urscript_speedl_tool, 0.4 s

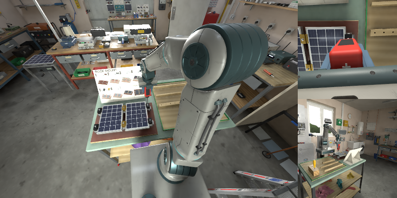R -11 481 493, -5 98 21, 98 0 21, 42. Base. Camera 738, 0 76 65, 100 0 0

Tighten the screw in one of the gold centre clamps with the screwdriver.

speedl(in_tool([0.019, -0.187, -0.016, -0.01, -0.01, 0.06]), a=5)
rq_move(182)
set_base([0.000, 0.000, 0.000])
